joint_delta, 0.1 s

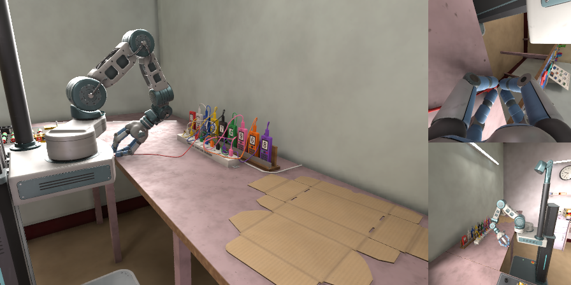R joints -60 58 42 124 -28 59 -98, 252 248 26, -73 21 -65, -24 81 54, 14, tips 0 -18 157, 13 0 155, 0 16 156, -19 0 158. Torso joints 574. Base. Camera -42 -921 416, 54 79 -30, 83 -56 1

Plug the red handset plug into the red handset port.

R457498490518526501465497t500504499i500500500m500500500r505500498 T499 B500500500
